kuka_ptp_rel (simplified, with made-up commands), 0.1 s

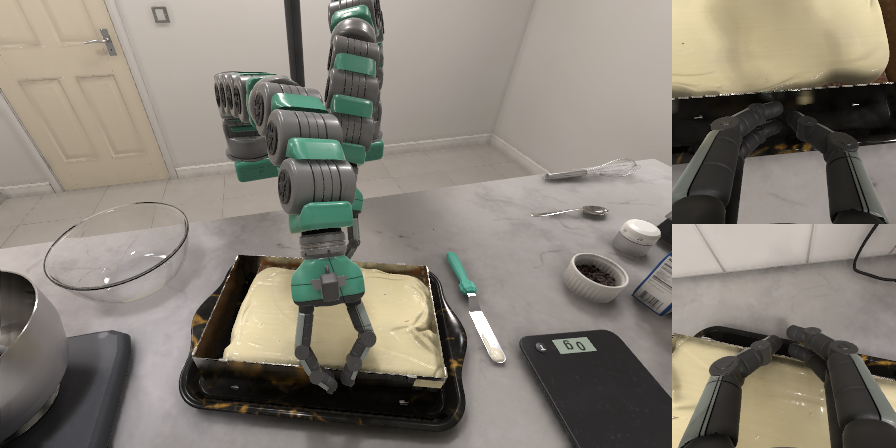R joints 10 23 -9 3 -8 19 110, 1008 -202 95, 69 -11 -72, -15 -99 0, 6, tips 0 -12 146, 12 11 146, -12 12 147. L joints -14 14 -8 18 26 10 71, 785 -140 61, 53 -31 -79, -51 -86 0, 4, tips 0 12 146, 12 -9 146, -12 -10 146. Camera 1194 -264 498, -74 24 -63, 32 95 0

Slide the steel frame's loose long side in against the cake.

R: PTP_REL {A1 -0.36, A2 -1.03, A3 0.34, A4 1.25, A5 0.57, A6 -0.76, A7 2.64}
R: GRIP(3.9)
R: SET_middle({middle_x 0.0, middle_y -1.2, middle_z -0.7})
L: PTP_REL {A1 -1.38, A2 -0.49, A3 2.02, A4 0.48, A5 0.13, A6 -0.13, A7 -4.36}
L: GRIP(6.8)
L: SET_index({index_x 0.0, index_y -0.8, index_z 1.2})
